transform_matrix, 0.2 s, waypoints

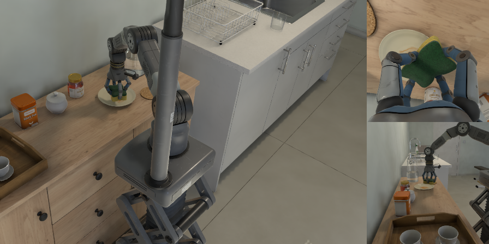R 460 -200 79, 0 0 -100, 51 86 0, 39, tips 0 -30 122, 38 0 123, 0 23 123, -38 0 122. Camera -599 887 1151, 42 -66 -62, -79 -61 10
matrix: -0.863 0.506 -0.005 0.460 0.506 0.863 0.003 -0.200 0.006 0.000 -1.000 0.079; gripper: 0.039; thumb: 0.000 -0.030 0.122; index: 0.038 0.000 0.123; middle: 0.000 0.023 0.123; ring: -0.038 0.000 0.122

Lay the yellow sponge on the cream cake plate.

matrix: -0.863 0.506 0.002 0.487 0.506 0.863 -0.002 -0.231 -0.003 -0.001 -1.000 0.079; gripper: 0.024; thumb: 0.000 -0.026 0.121; index: 0.029 0.000 0.121; middle: 0.000 0.013 0.119; ring: -0.029 0.000 0.121
